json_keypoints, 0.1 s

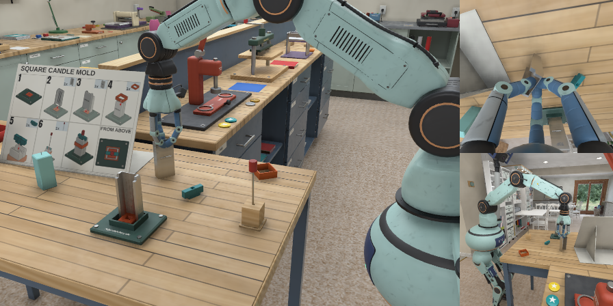R 618 -88 104, -1 0 -100, -80 60 1, 0, tips 0 -9 146, 6 4 145, -5 4 146. Base. Camera 75 789 507, 35 -85 -39, -93 -38 0
{"arm": {"points": [618.7, -88.5, 224.0, 626.0, -94.0, 103.9, 609.9, -82.1, 104.0], "thumb": [0.0, -9.1, 146.1], "index": [5.6, 3.9, 145.3], "middle": [-4.6, 3.8, 145.7]}, "base": [0.0, 0.0, 0.000]}

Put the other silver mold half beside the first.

{"arm": {"points": [618.6, -88.5, 226.5, 639.5, -104.0, 106.3, 596.5, -72.1, 106.6], "thumb": [0.0, 17.9, 127.6], "index": [-24.4, -14.7, 116.9], "middle": [24.7, -14.9, 116.5]}, "base": [-0.2, -0.2, 0.000]}
